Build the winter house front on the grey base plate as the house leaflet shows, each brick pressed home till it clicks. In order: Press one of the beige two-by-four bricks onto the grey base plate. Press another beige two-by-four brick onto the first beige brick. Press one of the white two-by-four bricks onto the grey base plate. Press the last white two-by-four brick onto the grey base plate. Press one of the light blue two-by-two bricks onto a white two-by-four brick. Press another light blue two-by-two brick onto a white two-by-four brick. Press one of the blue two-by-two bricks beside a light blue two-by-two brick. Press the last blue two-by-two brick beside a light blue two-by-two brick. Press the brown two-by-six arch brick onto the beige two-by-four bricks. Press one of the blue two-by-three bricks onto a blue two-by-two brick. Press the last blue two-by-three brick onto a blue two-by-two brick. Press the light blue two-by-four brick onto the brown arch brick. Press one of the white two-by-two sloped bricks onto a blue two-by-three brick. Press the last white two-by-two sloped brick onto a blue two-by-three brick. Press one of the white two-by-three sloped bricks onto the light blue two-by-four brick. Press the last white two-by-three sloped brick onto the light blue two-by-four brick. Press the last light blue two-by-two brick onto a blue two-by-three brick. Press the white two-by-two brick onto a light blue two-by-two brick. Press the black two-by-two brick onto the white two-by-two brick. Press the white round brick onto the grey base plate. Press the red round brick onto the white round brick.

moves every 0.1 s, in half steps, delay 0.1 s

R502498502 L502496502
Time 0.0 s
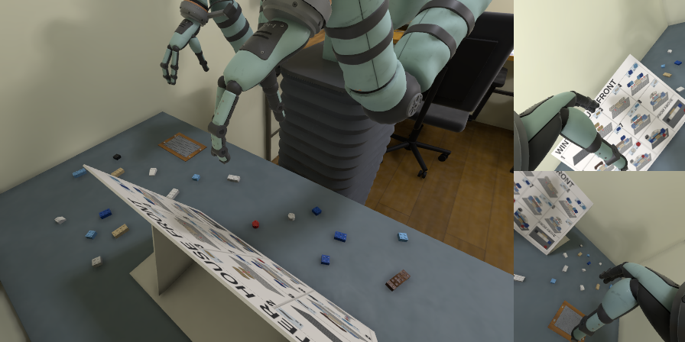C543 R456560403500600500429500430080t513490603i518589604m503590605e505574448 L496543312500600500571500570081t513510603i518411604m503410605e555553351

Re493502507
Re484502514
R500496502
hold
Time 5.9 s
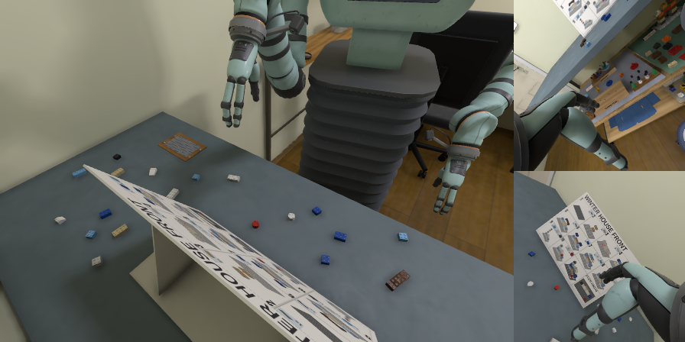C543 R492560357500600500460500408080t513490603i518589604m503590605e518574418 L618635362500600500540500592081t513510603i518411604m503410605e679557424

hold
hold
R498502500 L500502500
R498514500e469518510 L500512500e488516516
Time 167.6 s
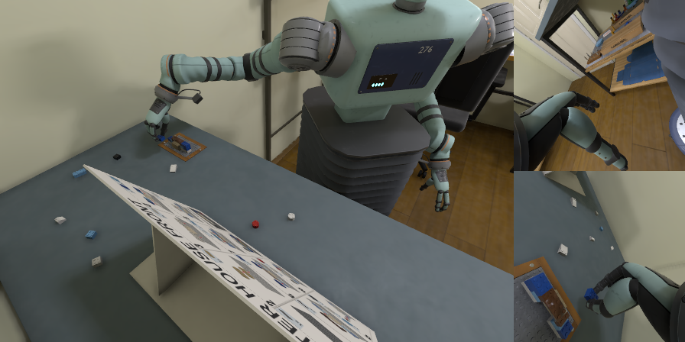C543 R422607408477596515444499417004t513528604i515550606m506537553e492583471 L650680398500600501488499599081t513510603i518411604m503410605e649598484

R515502538500516500500t502508498i499491497
R509508525500510500500t502507499i500493498m500500501
R506510513t501507498
R503506504i501493498
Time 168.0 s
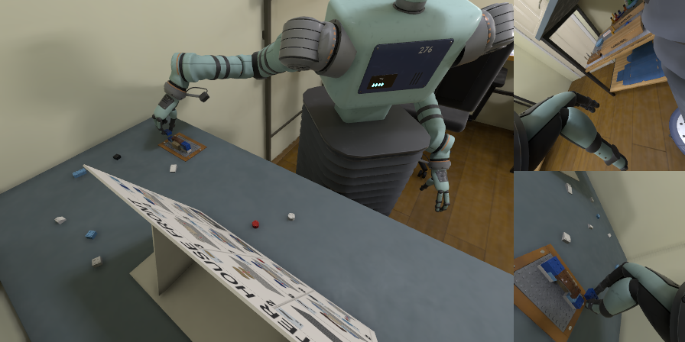C543 R425609416479596517435499424005t514527605i513551606m506537553e499583474 L650680398500600501488499599081t513510603i518411604m503410605e649598484

Rm500500501
hold
hold
R502498500
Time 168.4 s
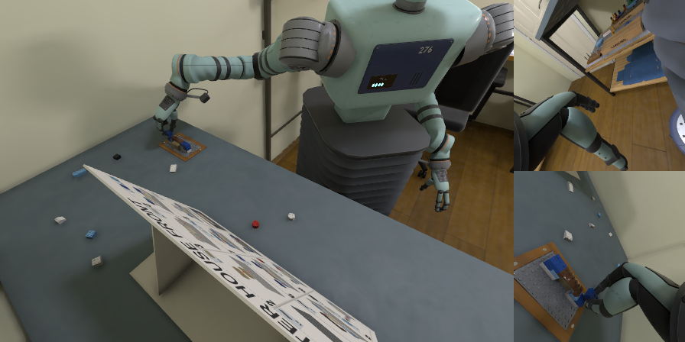C543 R425610416479596518435499424004t514527604i513551606m506537554e500584474 L650680398500600501488499599081t513510603i518411604m503410605e649598484

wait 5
R500496498
hold
hold
Rt499507498m500500501
hold
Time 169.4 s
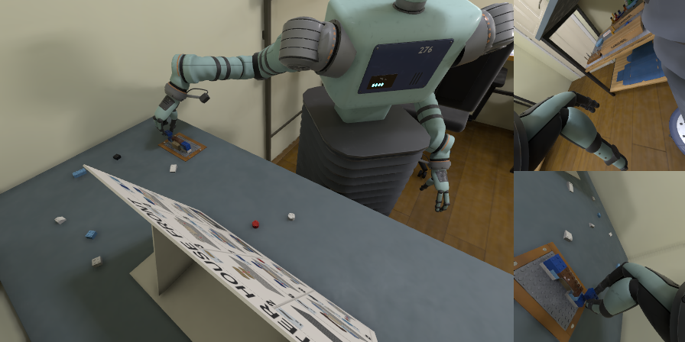C543 R425610416479596518435499424004t514527604i513551606m506537554e500584474 L650680398500600501488499599081t513510603i518411604m503410605e649598484

hold
R502500500500498500500
R502502500500494500500
R502508500
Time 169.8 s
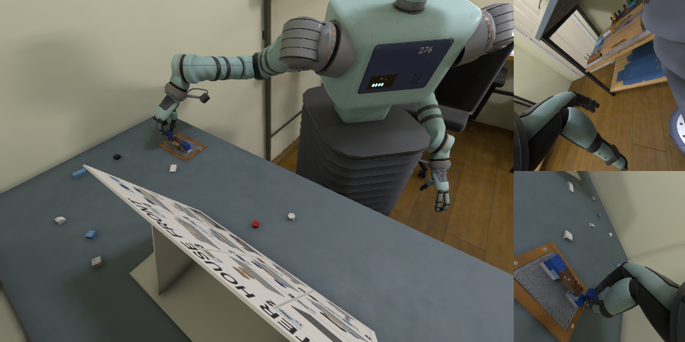C543 R425610416479596517435499424004t513527604i513551606m506537555e500584474 L650680398500600501488499599081t513510603i518411604m503410605e649598484

R502514500
R502514500
R502508500
hold
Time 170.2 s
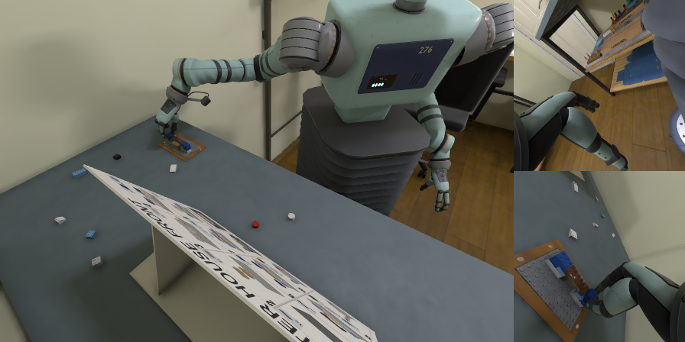C543 R425613416478596517437499422004t513527604i513551606m506537555e501586474 L650680398500600501488499599081t513510603i518411604m503410605e649598484

Ri501492497
Rt501509498i502490497m500500499
Rt501510497i502489496
Rt501509497i502490497m500500498
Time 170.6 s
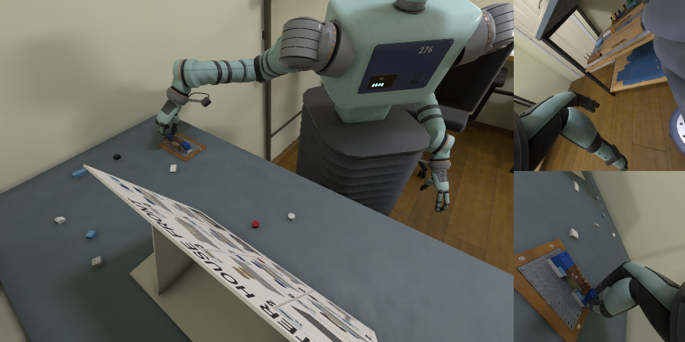C543 R425613416478596517437499422004t513527604i513551606m506537555e502586474 L650680398500600501488499599081t513510603i518411604m503410605e649598484

Rt501510497i501489497
Rt501509497i501491497
Rt501507498i501493498
Rm500500501
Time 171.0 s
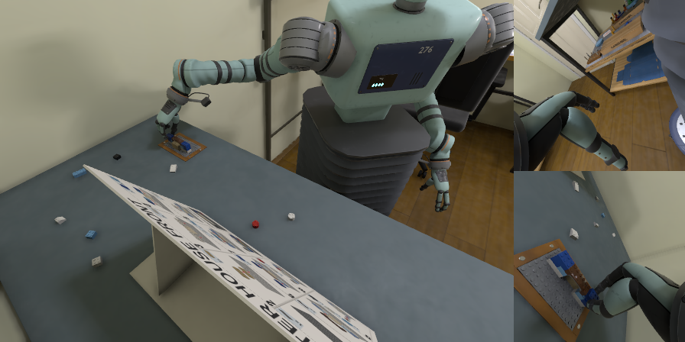C543 R425613416478596517437499422004t513527604i513551606m506537553e502586474 L650680398500600501488499599081t513510603i518411604m503410605e649598484

R505498495
R509498493500502500500
R510498497
R508498501
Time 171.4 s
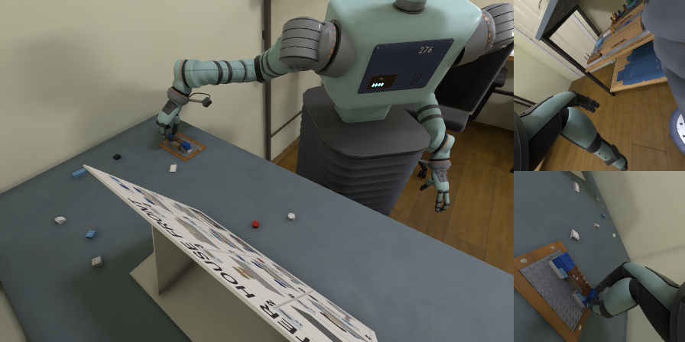C543 R426613416478596517436499423004t513527604i513551606m506537554e502586474 L650680398500600501488499599081t513510603i518411604m503410605e649598484

R507498505t502508498i502490497
R505498505t502509498i502488497
Rt502509498i502486496m500500499
Rt502509497i502484494
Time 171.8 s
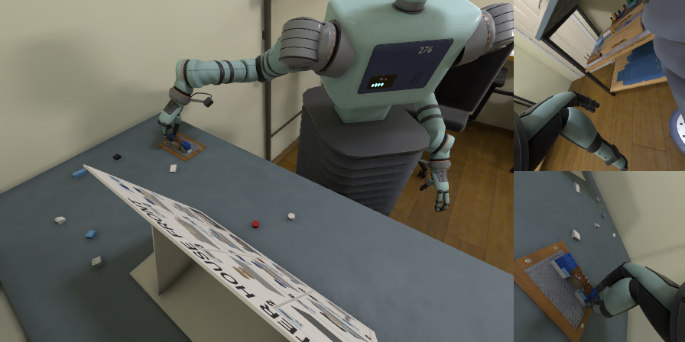C543 R427614416478596517436499423003t512529604i513553606m506537554e503586474 L650680398500600501488499599081t513510603i518411604m503410605e649598484

Rt502510497i502482494
Rt503511496
Ri503483494
hold
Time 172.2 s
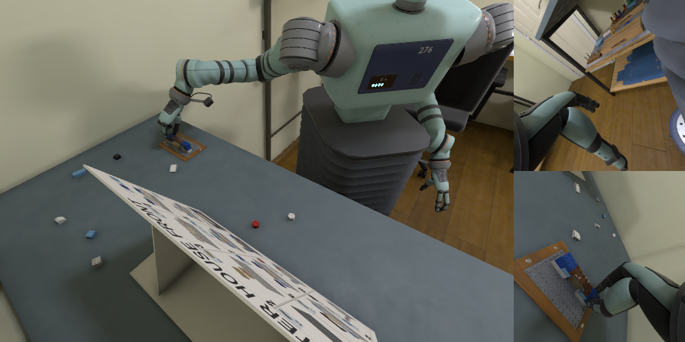C543 R427614416478596517436499423003t512529604i513552606m506537553e503586474 L650680398500600501488499599081t513510603i518411604m503410605e649598484

hold
R500498500t502509497i502485495
R498500498t502507498i502486496
R498500498t502507498i502488496
Rt502507498
Ri502490497
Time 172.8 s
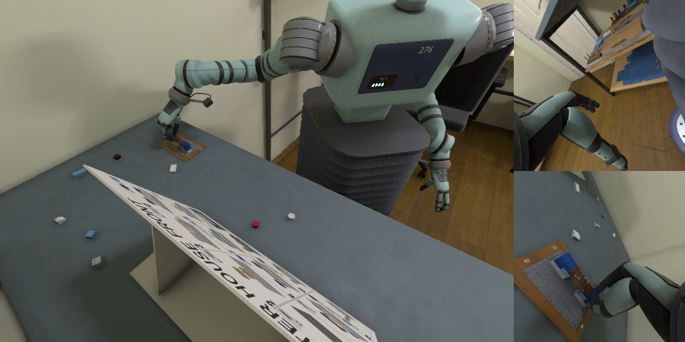C543 R426614416478596517436499423004t513528604i513551606m506537553e503586474 L650680398500600501488499599081t513510603i518411604m503410605e649598484

R500496500t501505499i501493498
Rt500502500i500498500
Rt500499500i500501500
Ri500501500
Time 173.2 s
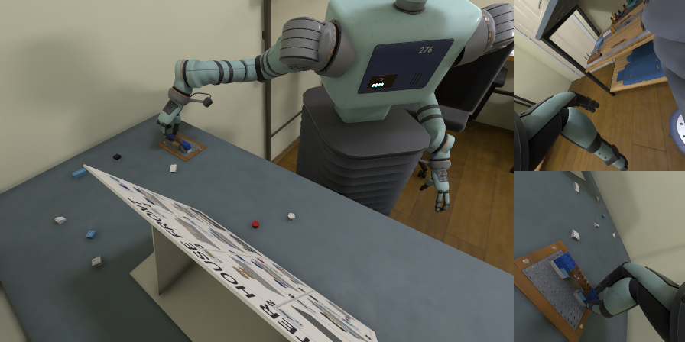C543 R426613416479596517436499423005t513527605i513552606m506537553e502586474 L650680398500600501488499599081t513510603i518411604m503410605e649598484

Rt500498500i500502500
Rt500498500i499502500
Rt500496500i499504500
Rt500498500i500504499m500500502
Ri500502499m500500503
Ri500500499
